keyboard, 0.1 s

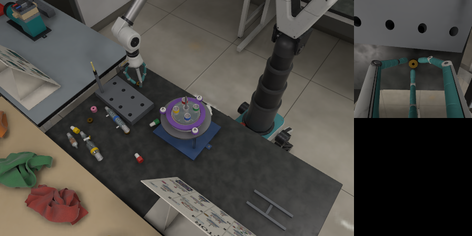R -226 1108 990, 0 100 0, -38 0 92, 35, tips 0 -25 199, 21 12 199, -21 12 199. Base. Camera 1130, -2 82 57, 100 2 0

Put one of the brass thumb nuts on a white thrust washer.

-
